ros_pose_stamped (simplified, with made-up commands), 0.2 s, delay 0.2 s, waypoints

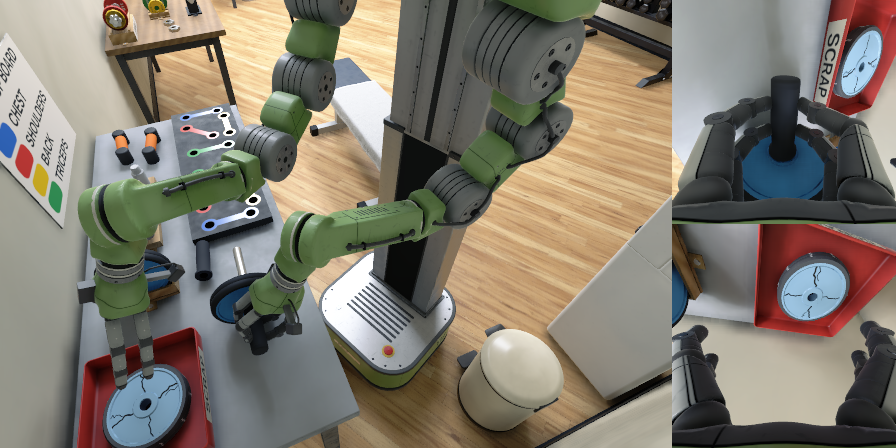R 698 -63 167, 42 -6 -90, 16 99 1, 126, tips 18 -88 137, 18 88 137, -18 88 138, -18 -88 138. L 518 46 81, 45 -21 -87, 80 -34 50, 23, tips 18 20 145, 18 -19 145, -18 -20 145, -18 20 145. Base. Camera 611 383 731, -45 -48 -75, -71 70 -3
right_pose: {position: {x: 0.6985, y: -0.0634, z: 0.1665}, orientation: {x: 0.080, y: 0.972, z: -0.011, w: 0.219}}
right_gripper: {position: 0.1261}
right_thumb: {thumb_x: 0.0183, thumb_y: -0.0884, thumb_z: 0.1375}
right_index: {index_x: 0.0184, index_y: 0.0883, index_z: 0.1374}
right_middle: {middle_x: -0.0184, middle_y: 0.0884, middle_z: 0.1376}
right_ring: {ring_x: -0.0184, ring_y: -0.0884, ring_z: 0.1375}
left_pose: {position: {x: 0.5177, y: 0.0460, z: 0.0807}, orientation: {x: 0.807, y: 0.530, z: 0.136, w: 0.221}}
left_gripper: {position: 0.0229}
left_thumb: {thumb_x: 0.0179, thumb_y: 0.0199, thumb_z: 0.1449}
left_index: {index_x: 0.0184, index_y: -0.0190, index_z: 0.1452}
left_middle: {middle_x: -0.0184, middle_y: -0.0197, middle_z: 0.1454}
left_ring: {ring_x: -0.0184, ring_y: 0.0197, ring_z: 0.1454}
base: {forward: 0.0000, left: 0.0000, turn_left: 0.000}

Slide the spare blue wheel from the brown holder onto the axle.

right_pose: {position: {x: 0.6810, y: -0.0899, z: 0.1875}, orientation: {x: 0.173, y: 0.965, z: -0.034, w: 0.195}}
right_gripper: {position: 0.1255}
right_thumb: {thumb_x: 0.0181, thumb_y: -0.0886, thumb_z: 0.1369}
right_index: {index_x: 0.0184, index_y: 0.0884, index_z: 0.1373}
right_middle: {middle_x: -0.0184, middle_y: 0.0878, middle_z: 0.1381}
right_ring: {ring_x: -0.0184, ring_y: -0.0880, ring_z: 0.1379}
left_pose: {position: {x: 0.5179, y: 0.0461, z: 0.0809}, orientation: {x: 0.807, y: 0.531, z: 0.135, w: 0.221}}
left_gripper: {position: 0.0092}
left_thumb: {thumb_x: 0.0183, thumb_y: -0.0203, thumb_z: 0.1189}
left_index: {index_x: 0.0194, index_y: 0.0348, index_z: 0.0993}
left_middle: {middle_x: -0.0174, middle_y: 0.0345, middle_z: 0.1003}
left_ring: {ring_x: -0.0174, ring_y: -0.0350, ring_z: 0.0986}
